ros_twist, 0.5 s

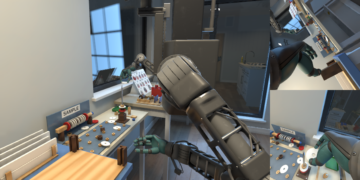R 378 -610 315, 12 40 -91, 97 -26 1, 27, tips 16 18 124, 14 75 125, 6 45 63, -10 43 55. L 188 42 129, 97 23 -2, -23 97 -1, 45, tips 15 -17 124, 24 -77 126, 7 -77 125, -10 -40 66. Base. Camera 90 781 557, 14 -97 -22, -99 -15 0

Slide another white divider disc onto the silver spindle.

right_twist: {linear: {x: 0.028, y: 0.071, z: -0.012}, angular: {x: -0.03, y: 0.22, z: 0.00}}
right_gripper: {position: 0.012}
right_thumb: {thumb_x: 0.000, thumb_y: 0.004, thumb_z: 0.000}
right_index: {index_x: 0.002, index_y: -0.007, index_z: -0.001}
right_middle: {middle_x: 0.000, middle_y: 0.000, middle_z: 0.000}
right_ring: {ring_x: 0.000, ring_y: 0.000, ring_z: 0.000}
left_twist: {linear: {x: 0.000, y: 0.000, z: 0.000}, angular: {x: 0.00, y: 0.00, z: 0.00}}
left_gripper: {position: 0.045}
left_thumb: {thumb_x: 0.000, thumb_y: 0.000, thumb_z: 0.000}
left_index: {index_x: 0.000, index_y: 0.000, index_z: 0.000}
left_middle: {middle_x: 0.000, middle_y: 0.000, middle_z: 0.000}
left_ring: {ring_x: 0.000, ring_y: 0.000, ring_z: 0.000}
cmd_vel: {linear: {x: 0.000, y: 0.000}, angular: {z: 0.000}}
